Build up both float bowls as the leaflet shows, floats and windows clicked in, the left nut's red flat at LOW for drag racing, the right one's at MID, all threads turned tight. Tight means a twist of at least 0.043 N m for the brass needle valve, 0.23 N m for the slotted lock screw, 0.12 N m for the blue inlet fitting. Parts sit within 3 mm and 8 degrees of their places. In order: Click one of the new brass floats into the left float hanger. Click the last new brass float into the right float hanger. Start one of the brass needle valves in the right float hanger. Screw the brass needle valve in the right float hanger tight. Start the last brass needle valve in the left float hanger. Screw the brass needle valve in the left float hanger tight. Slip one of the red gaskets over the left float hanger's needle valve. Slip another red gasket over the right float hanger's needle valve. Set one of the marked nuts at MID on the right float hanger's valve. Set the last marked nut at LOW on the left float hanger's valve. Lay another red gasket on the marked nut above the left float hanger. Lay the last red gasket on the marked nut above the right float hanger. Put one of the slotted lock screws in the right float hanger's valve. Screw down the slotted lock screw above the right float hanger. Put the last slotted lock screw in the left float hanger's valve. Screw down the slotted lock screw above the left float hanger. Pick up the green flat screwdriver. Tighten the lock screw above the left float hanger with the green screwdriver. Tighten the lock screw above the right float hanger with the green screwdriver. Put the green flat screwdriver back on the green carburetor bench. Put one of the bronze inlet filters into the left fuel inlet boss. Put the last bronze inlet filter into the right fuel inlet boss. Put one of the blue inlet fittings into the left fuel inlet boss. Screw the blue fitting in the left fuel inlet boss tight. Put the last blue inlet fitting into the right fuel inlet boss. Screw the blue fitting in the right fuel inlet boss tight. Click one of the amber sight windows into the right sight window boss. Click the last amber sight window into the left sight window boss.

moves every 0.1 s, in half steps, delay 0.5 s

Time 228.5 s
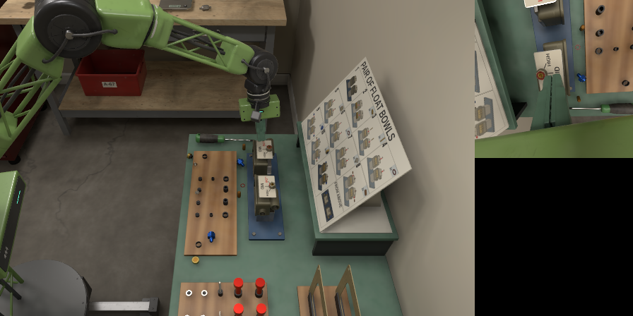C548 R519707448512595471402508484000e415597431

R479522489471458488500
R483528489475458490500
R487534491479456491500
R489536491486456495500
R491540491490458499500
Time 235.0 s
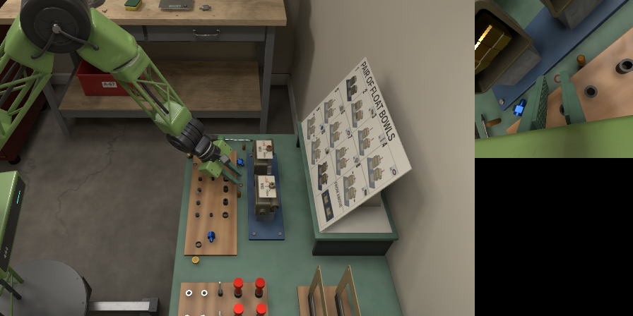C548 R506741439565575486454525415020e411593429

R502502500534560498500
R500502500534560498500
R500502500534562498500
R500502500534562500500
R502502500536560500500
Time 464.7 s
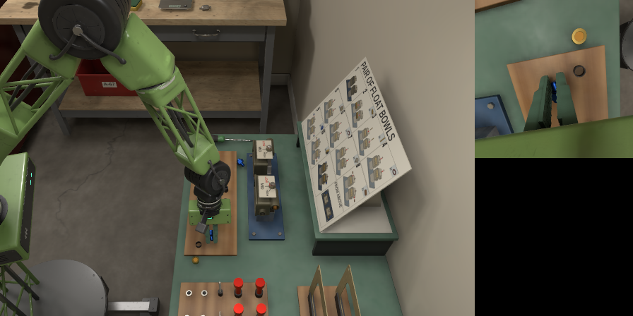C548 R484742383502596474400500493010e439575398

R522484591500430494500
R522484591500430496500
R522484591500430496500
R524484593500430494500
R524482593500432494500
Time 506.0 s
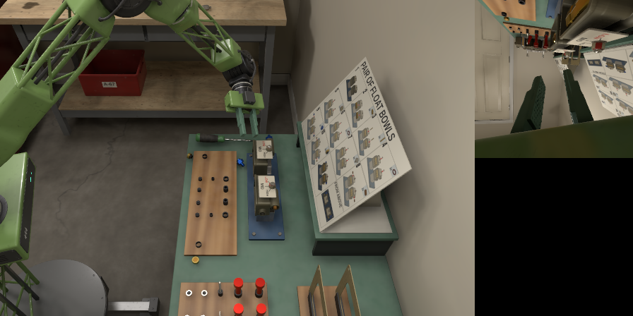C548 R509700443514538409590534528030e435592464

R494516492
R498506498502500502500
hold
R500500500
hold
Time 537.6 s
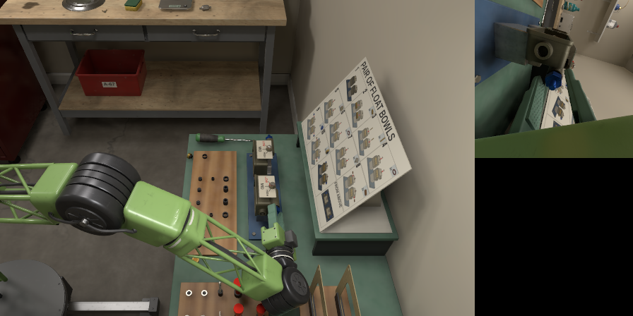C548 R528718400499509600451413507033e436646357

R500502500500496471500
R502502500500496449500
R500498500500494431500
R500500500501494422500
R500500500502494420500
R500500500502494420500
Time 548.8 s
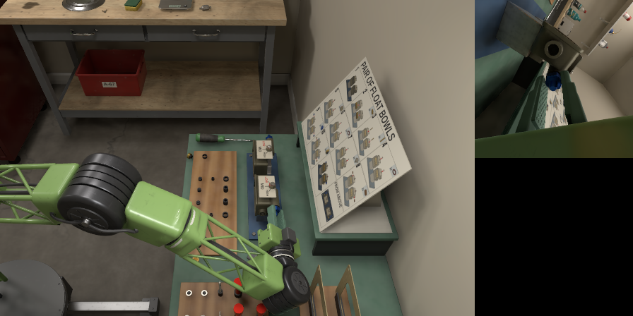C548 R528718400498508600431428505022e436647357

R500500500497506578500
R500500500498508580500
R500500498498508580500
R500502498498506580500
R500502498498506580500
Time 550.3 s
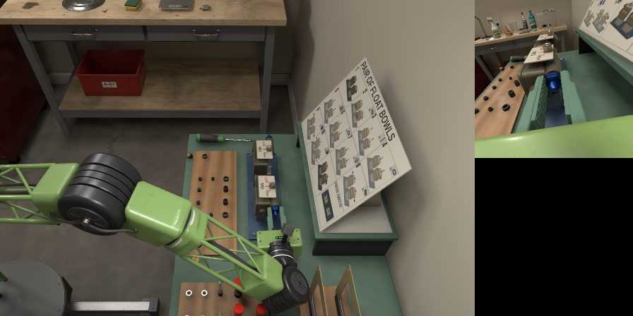C548 R528718400499508600600499501022e436647357

R500500498498508580500
R500500498498508580500
R500500498498508580500
R500500500497508578500
R500500500497506578500
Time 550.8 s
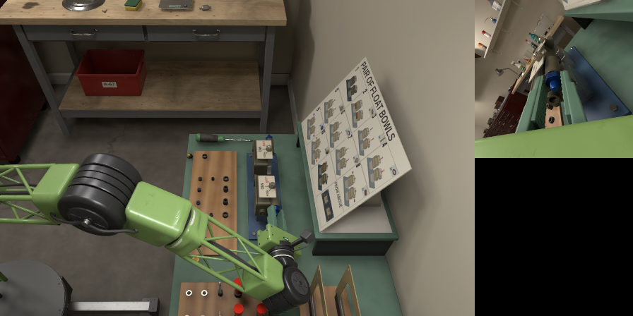C548 R528718400498508600573569496022e437647357

R500500500498506580500
R500500498498508580500
R500500498498508572500
R500500498498504541500
R500500500498500513500
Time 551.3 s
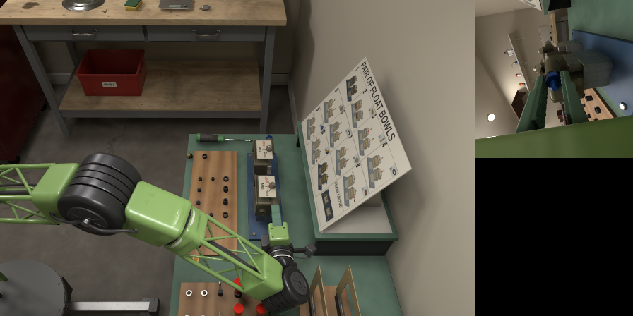C548 R528718400499508600504600492022e436647357

hold
hold
R500500498500500500510
hold
hold
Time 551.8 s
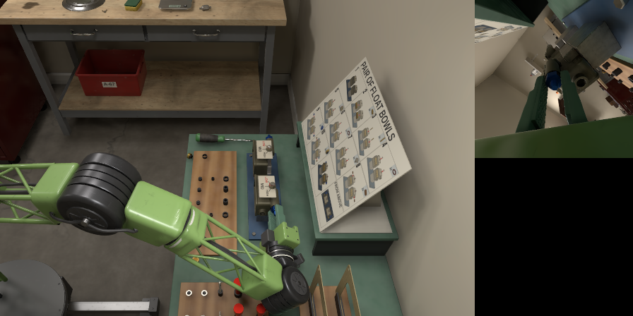C548 R528718400499508600449586493022e436646357

hold
R500500502498498492500
R500500502500496461500
R500500502501494433500
R500502500501494422500
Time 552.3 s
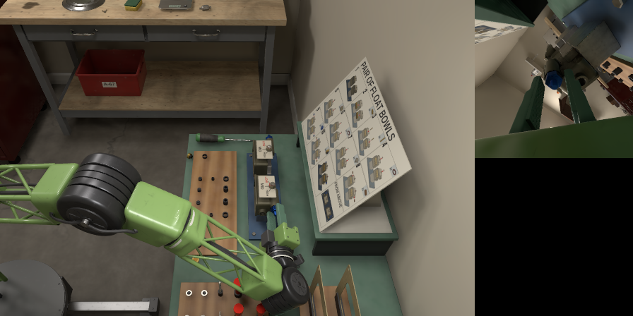C548 R528718400499508600448585493032e436647357

R498500500500494420500
R500500500500494420500
R500500500500492420500
R500500500503492422500
R500500500503494422500
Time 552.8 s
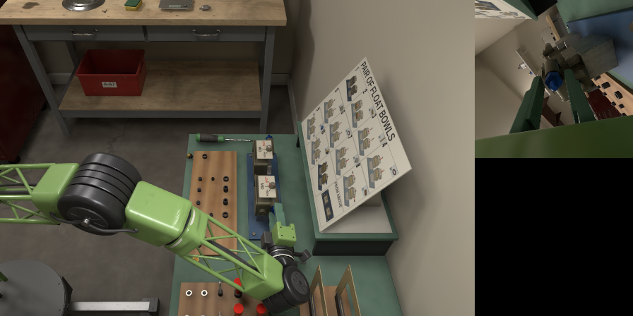C548 R528718400499509600482598491032e436647357

R500500500500494420500
R500500500500494420500
R500500500500492420500
R500500500500492420500
R500500500502494420500
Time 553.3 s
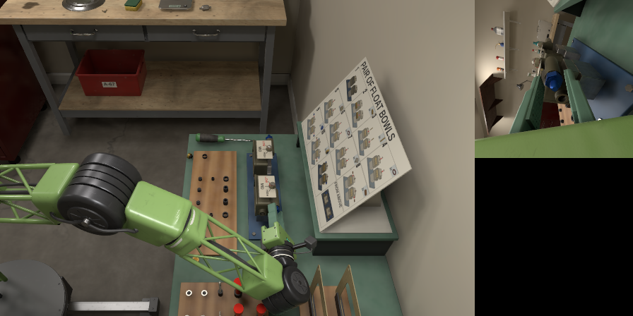C548 R528718401499508600556583494032e436647357

R500500500503494422500
R500500500501494422500
R500500500500492420500
R500500500500492420500
R500500500500494420500
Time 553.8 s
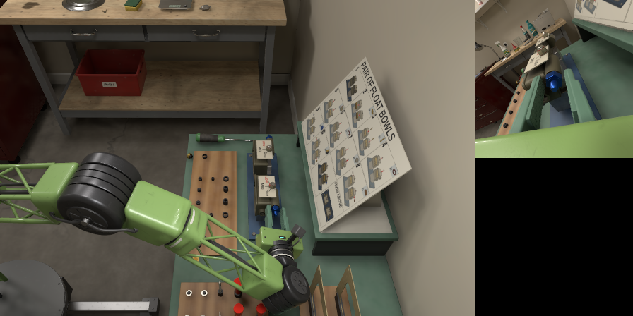C548 R528718401499509600598520500032e436646357

R500498500502494420500
R500500500502492420500
R500502500500492420500
R500500500501494422500
R500500500501494422500
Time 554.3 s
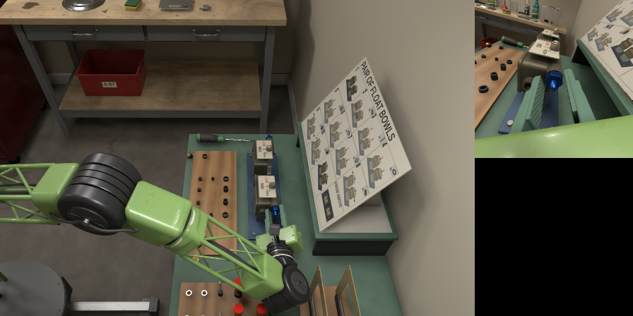C548 R528719401499509600584446506032e436647357

R500502500500494420500
R500498500500494420500
R500498500500492420500
R500500500500492420500
R500500500502494420500
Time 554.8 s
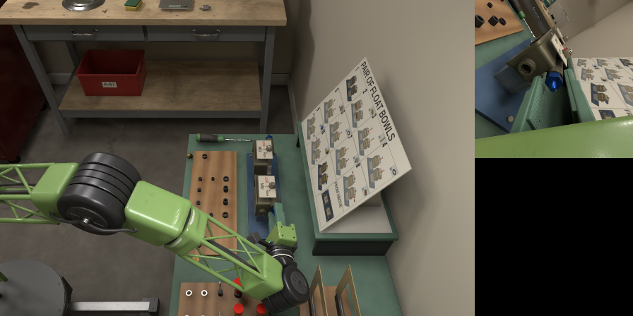C548 R528718401499508600523403508032e436647357

R500500500502494420500
R500502500501492422500
R500500500501492422500
R500500500500494420500
R500500500500494420500
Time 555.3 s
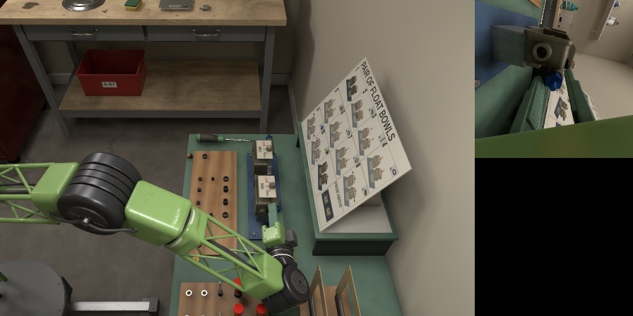C548 R528718401499509600448415507032e436646357

R500500500501494433500
R500500500501498465500
R500500500500500492500
hold
R500500500500500500485
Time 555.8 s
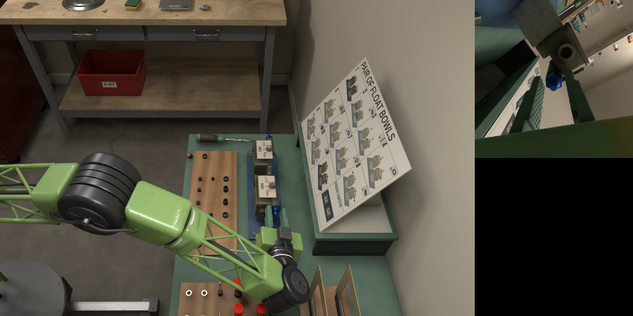C548 R528718401499509600403475501032e436647357

hold
hold
hold
hold
hold
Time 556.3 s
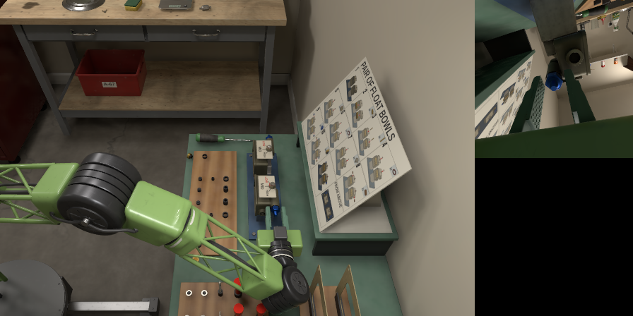C548 R528719401499508600400498499032e436646357

R500502500499500515494
R500502500499504545500
R500502500500506569500
R500502500499506578500
R500502500498508580500
R500502500498508582500
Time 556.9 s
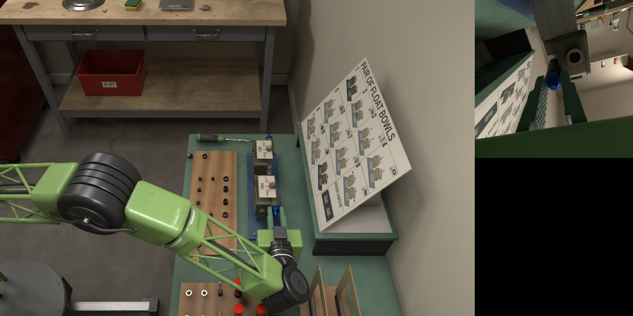C548 R528718401499508600400499499022e436646357

R500500500498508582500
R500502500498508580500
R500502500498508580500
R500500500498506580500
R500500500498506580500
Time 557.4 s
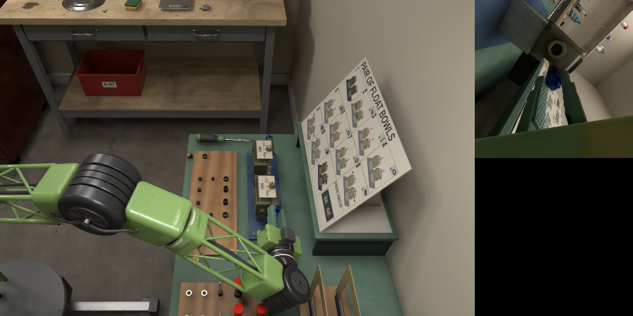C548 R528718401498508600424435504022e437647357

R500500500498508580500
R500500500497508578500
R500500498497506578500
R500500498498506580500
R500500500498508580500
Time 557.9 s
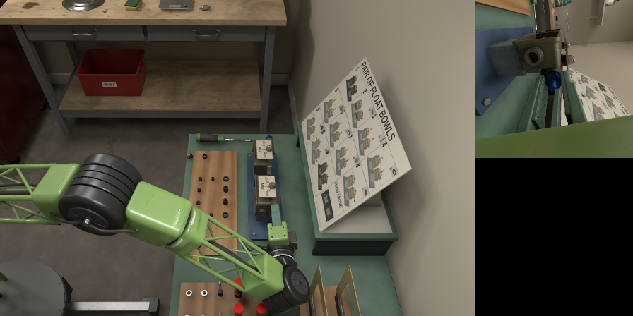C548 R528718401498508600492401508022e437647357

R500500500498508580500
R500500500498506580500
R500500498500506580500
R500500498500506580500
R500500498497506578500
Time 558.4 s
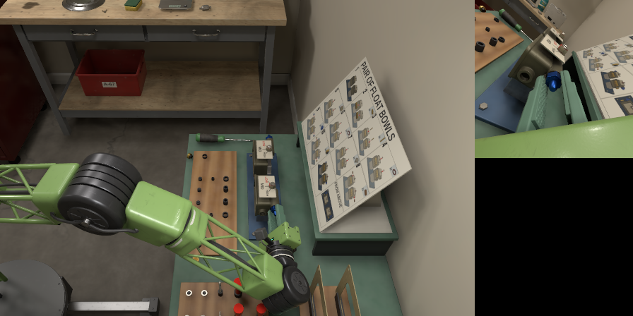C548 R528718401499508600564423507022e436647357

R500500500497508578500
R500500500500508580500
R500500500500508580500
R500500498498508580500
R500500498498508580500
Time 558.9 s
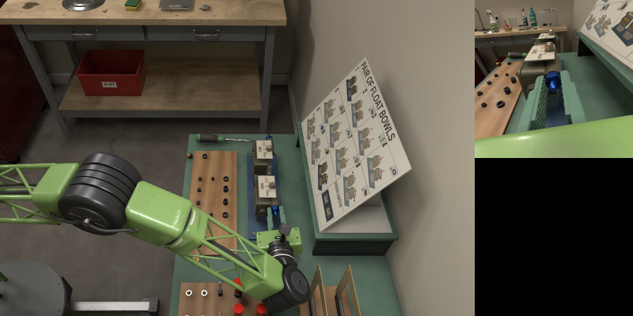C548 R528718401498508600599490503022e436647357

R500500498500508580500
R500500500498508580500
R500500500498508580500
R500500498497508578500
R500500498497506578500
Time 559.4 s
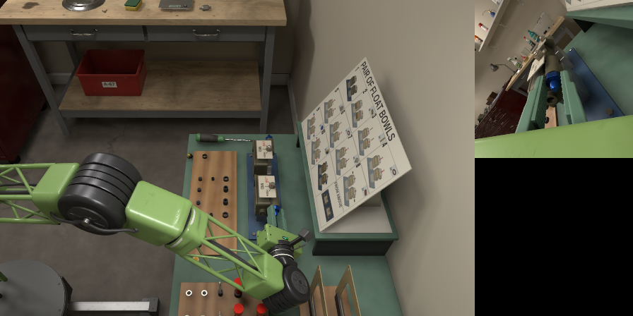C548 R528718401498508600578562496022e436647357

R500500498498506580500
R500500500498508580500
R500500500498508580500
R500500498498506562500
R500502498497502527500
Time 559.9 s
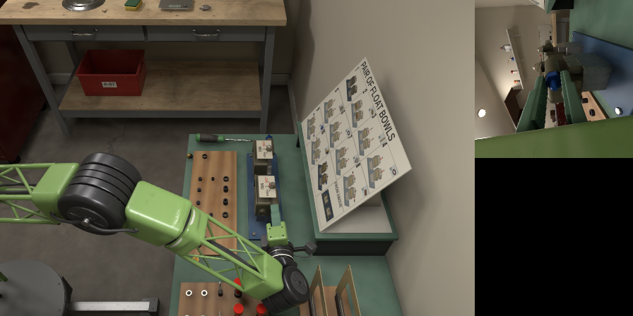C548 R528718401499508600513599492022e436647357

R500502498499500506500
hold
hold
R500500500500500500500
hold
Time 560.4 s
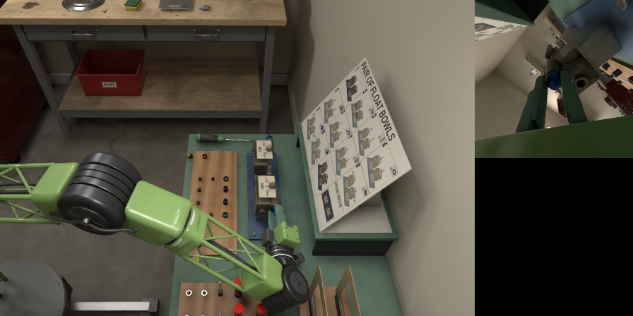C548 R528718401499508600449586493022e436646357

hold
hold
R500500500500500500510
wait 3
R500500500499498486500
R500500500500496457500
R500502500499494435500
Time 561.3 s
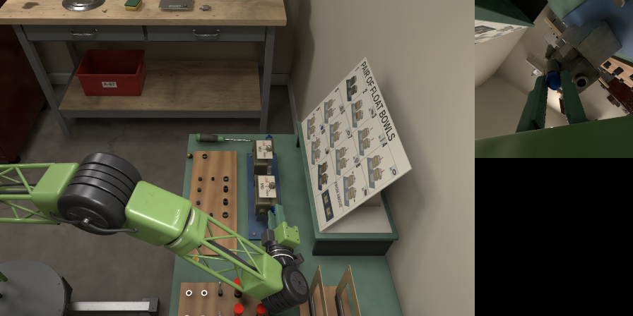C548 R528718401499508600448585493023e436647357

R500500500499494425500
R500500500501494422500
R500500500503494422500
R500500500501492422500
R500500500501492422500
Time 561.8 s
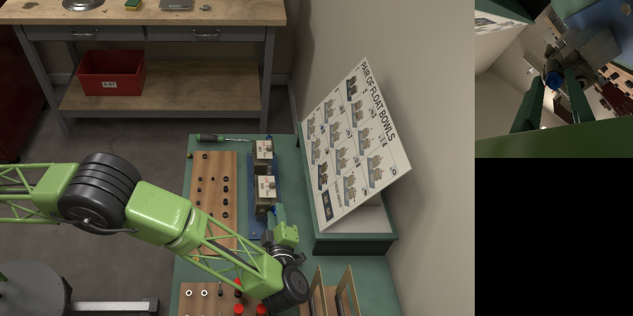C548 R528718401499508600462592492032e436647357

R500500502501494422500
R500502500501494422500
R500498500502494420500
R500500500503494422500
R500500500501494422500
